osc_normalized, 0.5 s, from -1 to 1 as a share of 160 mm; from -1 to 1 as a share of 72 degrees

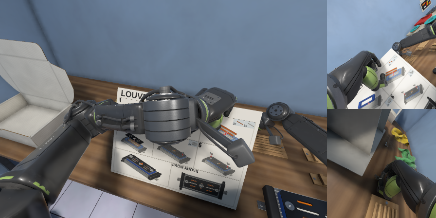R 567 -122 1, 2 7 -100, 7 100 7, 0, tips 18 36 106, 19 53 108, 6 44 74, -9 40 66, -21 39 60. L 414 -40 251, 40 -25 -88, -78 41 -47, 12, tips 17 -27 107, 18 -66 108, 6 -43 74, -10 -40 66, -21 -39 59. Base. Camera 105 23 527, 73 22 -64, 28 -96 0

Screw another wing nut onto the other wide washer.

[-0.002, 0.002, 0.000, 0.000, 0.000, 0.000, 1.00, 0.009, 0.091, -0.056, 0.015, -0.087, -0.066, 0.000, 0.001, -0.016, 0.000, 0.000, -0.016, 0.002, 0.000, -0.019, 0.000, 0.000, 0.000, 0.000, 0.000, 0.000, 0.74, 0.000, 0.000, 0.000, 0.000, 0.000, 0.000, 0.000, 0.000, 0.000, 0.000, 0.000, 0.000, 0.000, 0.000, 0.000, 0.000, 0.000, 0.000]
